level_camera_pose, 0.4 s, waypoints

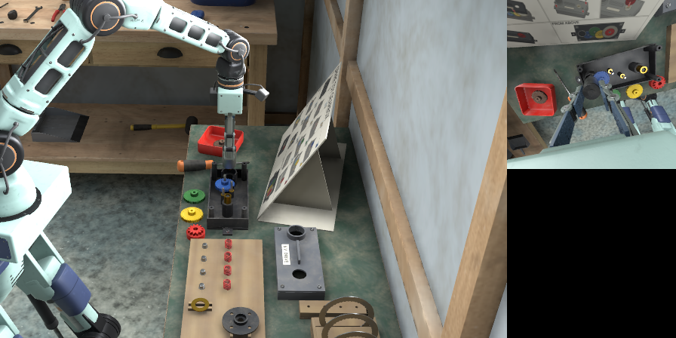R -38 929 1477, -1 100 -1, 2 -1 -100, 35. Base. Camera 1051, 1 56 83, 100 -3 0
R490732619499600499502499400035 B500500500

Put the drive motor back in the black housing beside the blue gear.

R490735619499600499502499400000
